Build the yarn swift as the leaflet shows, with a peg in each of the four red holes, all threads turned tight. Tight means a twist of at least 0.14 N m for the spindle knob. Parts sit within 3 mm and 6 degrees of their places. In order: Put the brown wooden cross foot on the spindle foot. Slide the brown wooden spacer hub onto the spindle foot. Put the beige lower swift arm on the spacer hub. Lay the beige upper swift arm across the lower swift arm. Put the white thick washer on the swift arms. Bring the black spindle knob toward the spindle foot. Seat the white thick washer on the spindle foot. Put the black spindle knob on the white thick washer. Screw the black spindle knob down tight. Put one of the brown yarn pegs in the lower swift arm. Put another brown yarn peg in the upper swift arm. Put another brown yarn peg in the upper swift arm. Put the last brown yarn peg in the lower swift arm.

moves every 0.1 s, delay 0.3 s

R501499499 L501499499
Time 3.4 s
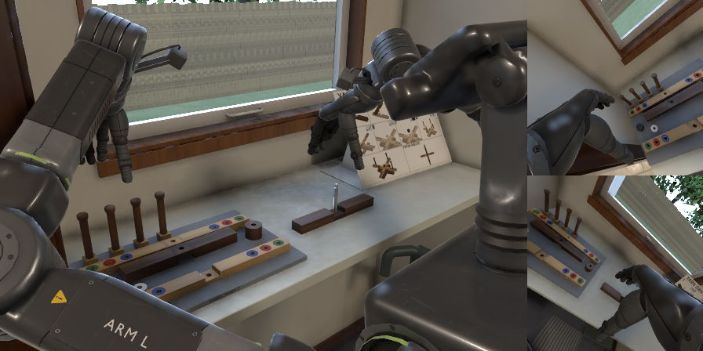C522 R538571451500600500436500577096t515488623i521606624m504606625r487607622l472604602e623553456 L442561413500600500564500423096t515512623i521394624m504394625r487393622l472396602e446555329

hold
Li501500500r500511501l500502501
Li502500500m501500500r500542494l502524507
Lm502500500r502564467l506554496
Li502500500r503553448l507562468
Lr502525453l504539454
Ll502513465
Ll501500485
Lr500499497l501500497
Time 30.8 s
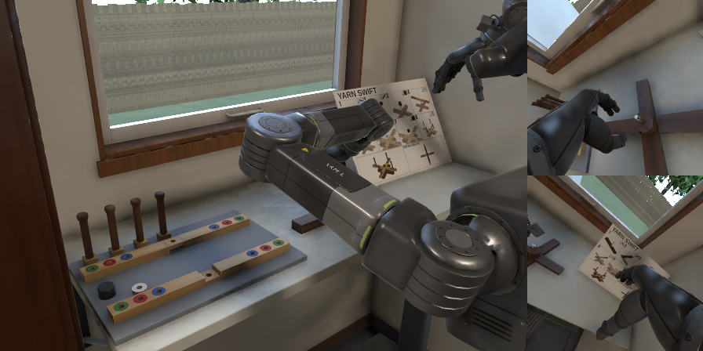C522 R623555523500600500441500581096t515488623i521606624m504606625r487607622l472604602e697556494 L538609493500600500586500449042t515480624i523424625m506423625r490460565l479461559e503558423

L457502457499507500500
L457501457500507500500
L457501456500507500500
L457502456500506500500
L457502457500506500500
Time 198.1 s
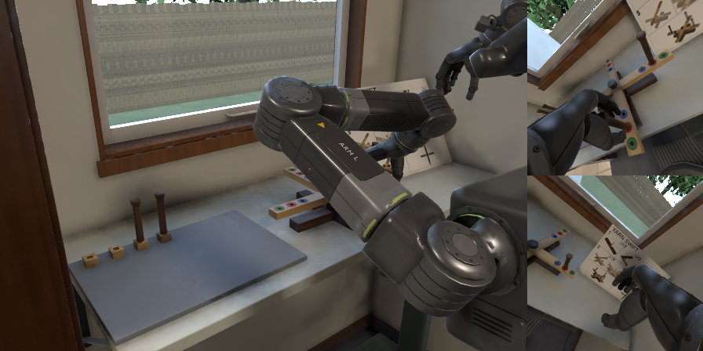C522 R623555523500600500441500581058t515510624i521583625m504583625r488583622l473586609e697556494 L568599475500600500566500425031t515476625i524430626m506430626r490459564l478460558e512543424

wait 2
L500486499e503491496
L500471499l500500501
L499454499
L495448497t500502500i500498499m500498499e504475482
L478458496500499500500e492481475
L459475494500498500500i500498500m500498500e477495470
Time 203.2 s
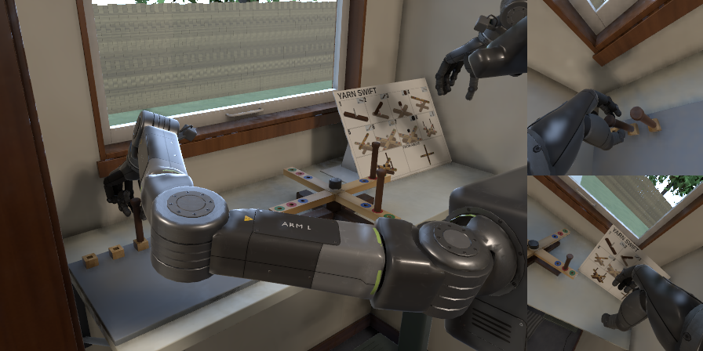C522 R622555523500600500441500581058t515510624i521583625m504583625r488583622l473586609e697556494 L435607460500600500581500441025t515473624i524434625m506433625r490459566l478461560e479569371

Lt500500501i500501500r500500501l500500501
Lt500497500i500504500m500504500
Lt500496500
Lt500495500i500504500m500504500
Lt500496500i500504500m500504500
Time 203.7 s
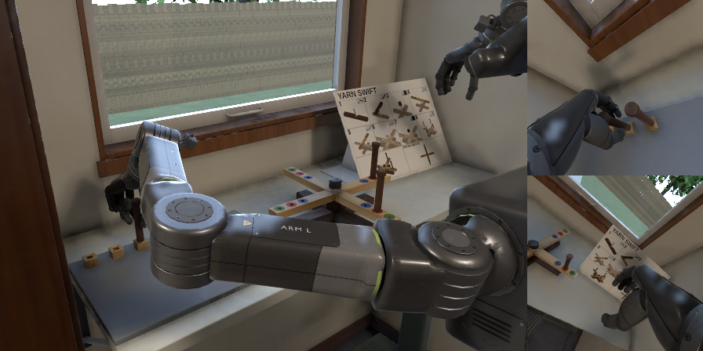C522 R622555523500600500441500581058t515510624i521583625m504583625r488583622l473586609e697556494 L435610460500600500581500441022t515472624i524436625m506435625r490460565l479461558e479570371

Lt500496500i500504500m500504500
Lt500496500i500504500m500504500
Lt500499500i500501500m501500500
Lt500496498i499501499m500501499r500500499l500500499
Lt500495498r500500497l500500497
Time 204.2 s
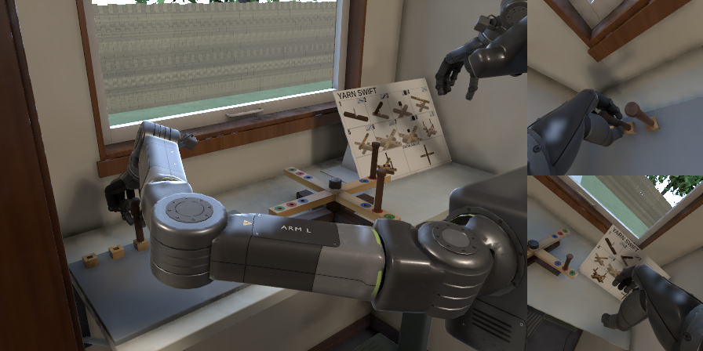C522 R622555523500600500441500581058t515510624i521583625m504583625r488583622l473586609e697556494 L435610460500600500581500441011t515467625i524442625m506441625r490460566l479461560e479570371

Lt500494498i500503499m500503499
Lr500500497
Lr500499498l501499498
Lt501495499r500499498
hold
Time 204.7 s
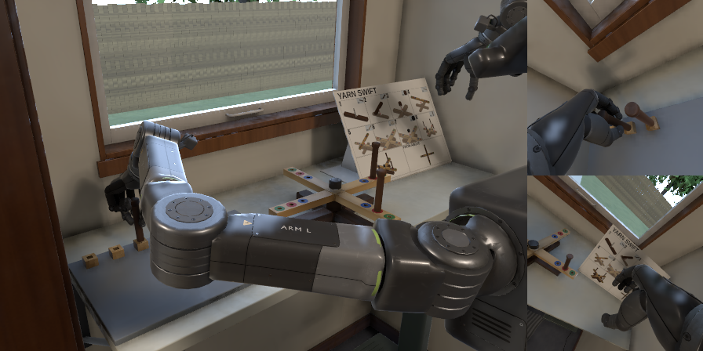C522 R622555523500600500441500581058t515510624i521583625m504583625r488583622l473586609e697556494 L435610460500600500581500441010t515466624i524442625m506441625r490460563l478461557e479570371

hold
L501492499
L501484499e501493501
L501472500e502488503
L501463500e502484506
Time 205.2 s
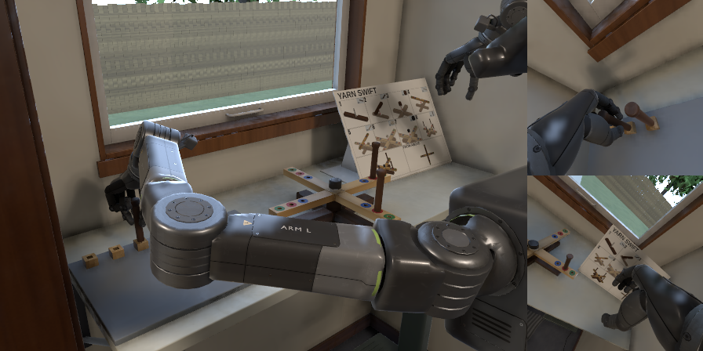C522 R622555523500600500441500581058t515510624i521583625m504583625r488583622l473586609e697556494 L435610460500600500581500441010t515466624i524442625m507441625r490459561l479460556e479570371

L501451500
L503444501
L510442506
L519447513
L531462523e509479523
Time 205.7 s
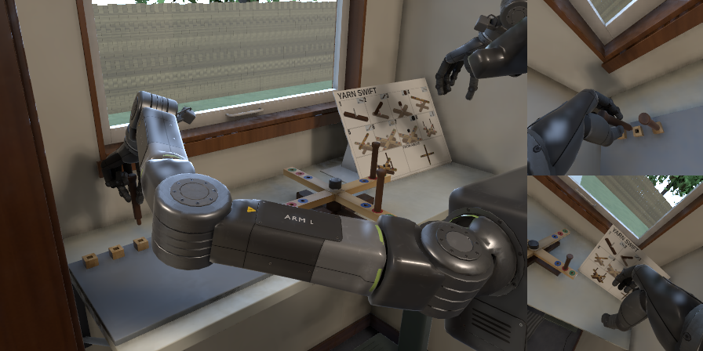C522 R622555523500600500441500581058t515510624i521583625m504583625r488583622l473586609e697556494 L435593460500600500581500441009t515466624i524442625m507441625r490459561l479460556e480565373

L541477531e510481523
L547493535
L549500536
L548504536
L548505536
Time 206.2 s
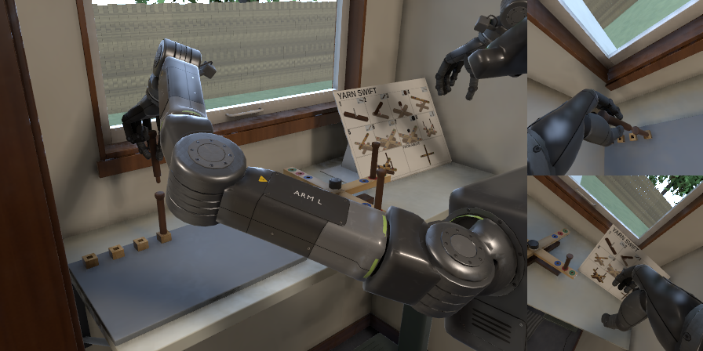C522 R622555523500600500441500581058t515510624i521583625m504583625r488583622l473586609e697556494 L448575470500600500581500441009t515466624i524442625m507441625r490459561l479460556e484554383

L548506536e513494531
L548505536e516492531
L548504536
L548505536
L548506536
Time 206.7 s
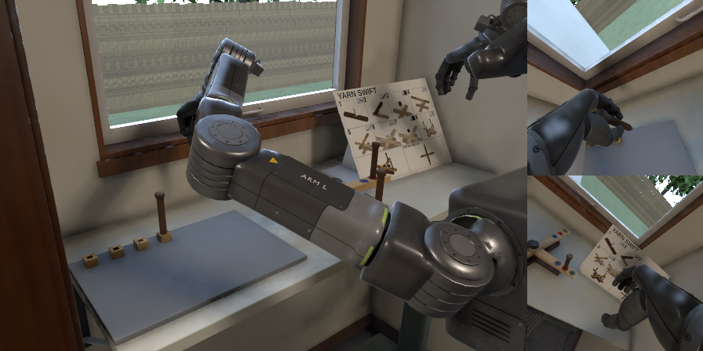C522 R622555523500600500441500581058t515510624i521583625m504583625r488583622l473586609e697556494 L471577489500600500581500441009t515466624i524442625m507441625r490459561l479460556e489552396

L547505535e526497537
L547505535e530496537
L547504535501500500500
L548505535
L548505536
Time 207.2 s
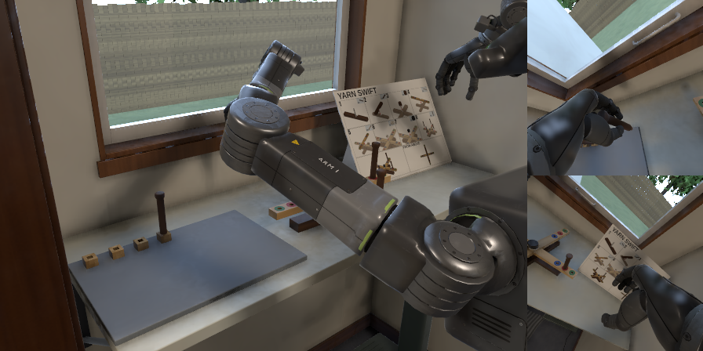C522 R623555523500600500441500581058t515510624i521583625m504583625r488583622l473586609e697556494 L495580507500600499581500441009t515466624i524442625m507441625r490459561l479460556e499549414

L546505535
L544504534
L536503527
L527503518
L513501508
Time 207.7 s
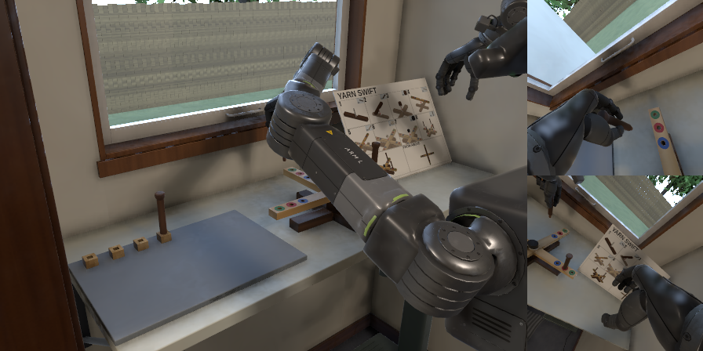C522 R623555524500600500441500581058t515510624i521583625m504583625r488583622l473586609e697556494 L518583525500600500581500441009t515466624i524442625m507441625r490459561l479460556e518550432

L504499502
hold
hold
Lt502495499m499504498l500500499
hold
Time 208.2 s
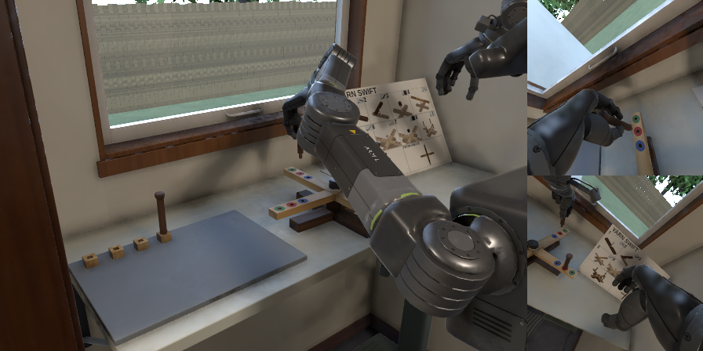C522 R623555523500600500441500581058t515510624i521583625m504583625r488583622l473586609e697556494 L527584532500600500581500441009t515466624i524442625m507441625r490459561l479460556e531553441

hold
L499498497t500495499m500502500e502496500
hold
hold
hold
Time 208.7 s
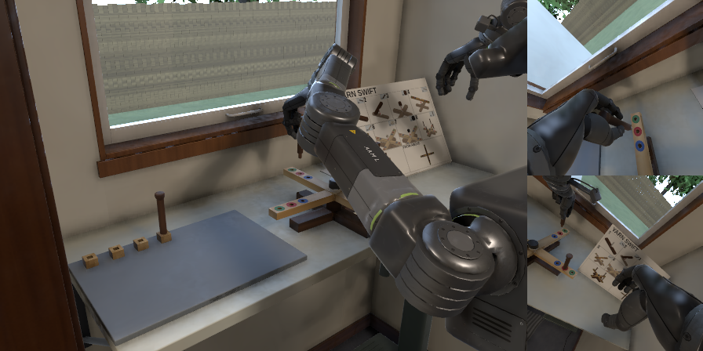C522 R623555523500600500441500581058t515510624i521583625m504583625r488583622l473586609e697556494 L527584532500600500581500441009t517466624i524442625m506442624r490459561l479460555e531553441

hold
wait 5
L500508497
L500517497
L499523497
L499521498
